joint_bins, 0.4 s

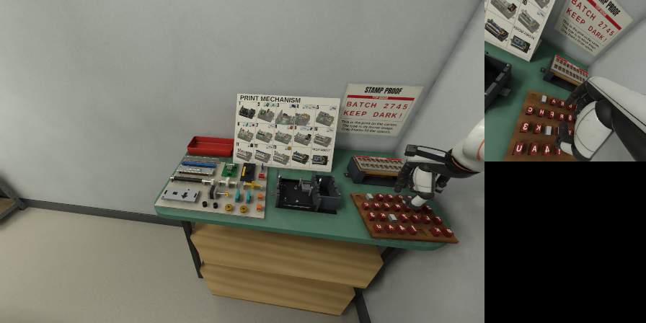R joints 26 -5 106 -4 58 -39, 547 -179 86, -10 0 -99, 99 -14 -10, 31, tips 24 44 155, 21 130 178, 9 62 106, -14 57 94, -30 56 85. Torso joints 304. Base. Camera 24 180 535, 77 22 -60, 28 -96 0

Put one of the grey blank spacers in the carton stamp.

126 116 145 127 109 153 47 128 124 128 128 114 124 128 128 128 128 128 128 128 128 128 128 128 128 128
